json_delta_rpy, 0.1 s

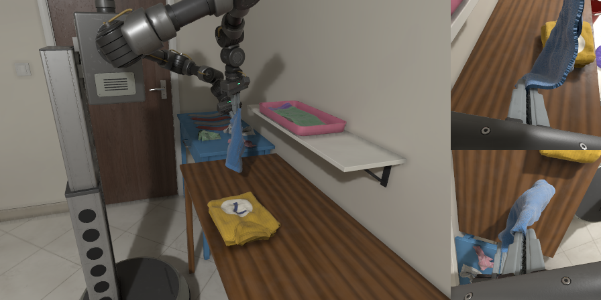R 498 -93 405, 14 11 -98, -92 -36 -17, 4. L 560 21 301, 13 -76 -63, -97 3 -23, 3. Base. Camera 19 -1168 699, 35 86 -38, 93 -37 1

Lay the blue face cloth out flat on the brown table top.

{"right": {"position": {"x": 2.1, "y": 1.7, "z": -4.7}, "rotation": {"roll": -0.6, "pitch": -0.8, "yaw": 3.1}}, "left": {"position": {"x": 0.6, "y": 8.0, "z": 2.0}, "rotation": {"roll": 1.7, "pitch": -0.3, "yaw": 0.2}, "grip": 0.03}}
